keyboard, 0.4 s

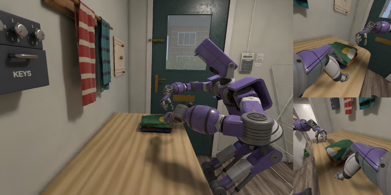R 186 351 1184, 36 73 -58, -80 -8 -60, 35, tips 15 12 125, 15 80 125, 6 43 75, -10 40 66. L 179 350 882, 42 73 54, 73 8 -67, 31, tips 15 -15 124, 15 -79 125, 6 -43 74, -10 -40 66. Base. Camera 449, 0 21 98, 100 -2 0

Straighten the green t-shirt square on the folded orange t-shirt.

R> f7 s17 k3 e5 l4 x10 thumb 0 7 0 index 0 -5 0 middle 0 0 -1 ring 0 0 -1 L> d2 f6 w17 i2 q5 l5 x18 thumb 0 -8 -1 index 0 8 -1 middle 0 0 -2 ring 0 0 -2
